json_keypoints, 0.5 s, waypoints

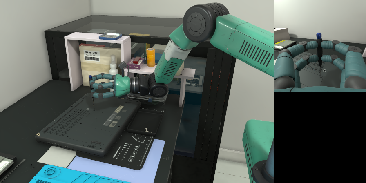R 281 699 912, -31 95 0, 95 31 -1, 5, tips 18 -11 130, 18 9 130, -18 10 129, -18 -11 130. Camera -444 314 1280, 87 24 -44, 27 -96 0
{"arm": {"points": [318.3, 584.4, 912.3, 269.3, 694.7, 912.2, 292.9, 702.3, 912.1], "thumb": [18.4, -11.3, 130.4], "index": [18.4, 9.5, 129.8], "middle": [-18.4, 10.0, 129.4], "ring": [-18.4, -11.5, 130.0]}}

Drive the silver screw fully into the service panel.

{"arm": {"points": [304.4, 580.5, 906.0, 271.1, 696.2, 906.1, 290.7, 700.2, 906.0], "thumb": [18.4, -1.4, 124.4], "index": [19.4, -10.1, 115.2], "middle": [-17.4, -10.0, 113.8], "ring": [-17.4, 8.7, 116.5]}}
